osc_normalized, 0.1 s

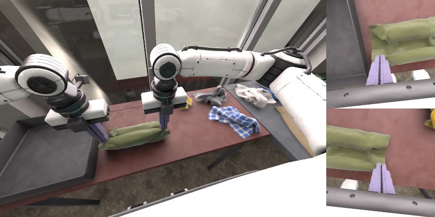R 375 -79 904, 1 1 -100, 0 -100 -1, 2. L 376 149 905, 0 0 -100, 0 -100 0, 2. Base. Head -14 49. Camera 146 -19 1277, 64 -16 -75, -25 -97 0

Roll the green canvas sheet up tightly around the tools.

[-0.085, -0.001, -0.033, 0.000, 0.000, 0.000, 1.00, -0.085, -0.002, -0.034, 0.000, 0.000, 0.000, 1.00, 0.000, 0.000, 0.000, 0.000, 0.000]
